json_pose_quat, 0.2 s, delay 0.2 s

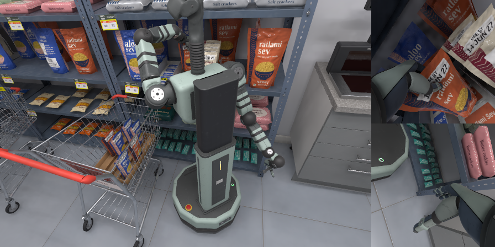R -213 -356 490, -19 -13 -97, 94 -30 -15, 81, tips 13 -10 103, 18 89 104, 3 90 105, -11 90 102. L 526 -187 1102, 19 -24 -95, -73 62 -30, 3, tips 13 -29 105, 18 -44 106, 3 -44 105, -11 -39 103. Base. Camera -704 392 1631, 69 -28 -67, -44 -89 -8
{"right": {"position": [-0.213, -0.356, 0.490], "rotation": [0.006, -0.798, -0.592, 0.115], "gripper": 0.081, "thumb": [0.013, -0.010, 0.103], "index": [0.018, 0.089, 0.104], "middle": [0.003, 0.090, 0.105], "ring": [-0.011, 0.090, 0.102]}, "left": {"position": [0.526, -0.187, 1.102], "rotation": [0.038, -0.410, 0.899, -0.149], "gripper": 0.003, "thumb": [0.013, -0.029, 0.105], "index": [0.018, -0.044, 0.106], "middle": [0.003, -0.044, 0.105], "ring": [-0.011, -0.039, 0.103]}, "base": [0.000, 0.000, 0.000]}

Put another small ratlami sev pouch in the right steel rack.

{"right": {"position": [-0.214, -0.355, 0.490]}, "left": {"position": [0.530, -0.191, 1.101], "rotation": [0.039, -0.410, 0.899, -0.150], "gripper": 0.000, "thumb": [0.012, -0.032, 0.104], "index": [0.018, -0.043, 0.105], "ring": [-0.011, -0.038, 0.102]}}
